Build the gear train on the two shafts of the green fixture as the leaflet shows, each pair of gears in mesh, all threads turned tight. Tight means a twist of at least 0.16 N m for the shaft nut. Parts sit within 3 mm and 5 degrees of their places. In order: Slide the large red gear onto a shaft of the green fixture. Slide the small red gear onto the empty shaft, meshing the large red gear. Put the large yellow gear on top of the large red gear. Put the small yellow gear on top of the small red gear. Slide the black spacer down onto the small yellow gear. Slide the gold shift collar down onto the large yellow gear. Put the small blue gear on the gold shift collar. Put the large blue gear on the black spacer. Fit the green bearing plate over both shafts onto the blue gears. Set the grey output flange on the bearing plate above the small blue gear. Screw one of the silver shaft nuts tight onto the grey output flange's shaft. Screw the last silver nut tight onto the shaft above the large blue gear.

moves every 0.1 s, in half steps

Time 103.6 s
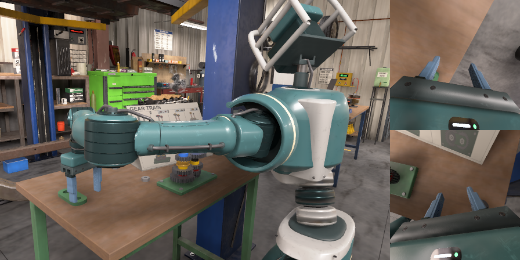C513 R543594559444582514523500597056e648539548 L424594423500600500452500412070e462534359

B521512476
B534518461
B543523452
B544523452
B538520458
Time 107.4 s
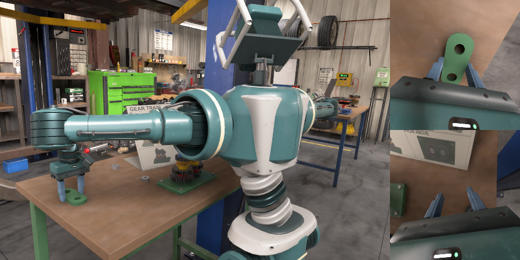C513 R541594570448582524542500591056e641539538 L397615459500600500437500422052e421539391

hold
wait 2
L506476502500496500500
L515450507500490500500
L536430519502478500500
L558422528500468500500
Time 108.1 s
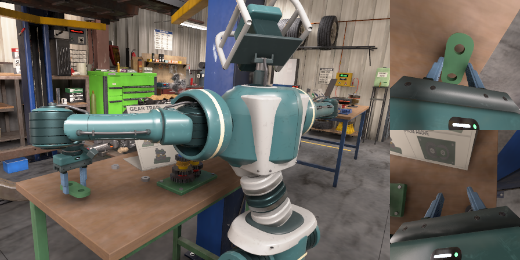C513 R541594570448582524542500591056e641539538 L401606461500600500445500417052e421537390

L568422531500464500500e499472510
L573428533500462498500
L575432535500464498500
L577436537500464498500
L581440536500466500500
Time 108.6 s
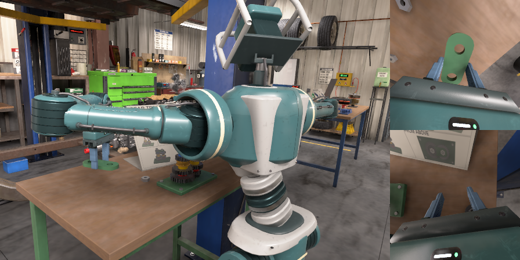C513 R541594570448582524542500591056e641539538 L420587470500600500476500403052e420530395

L583442536500466500500
L585446538500468500500
L585450538500470498500e498466554
L587452538500470498500e502460560
L587454540500470500500e505460564
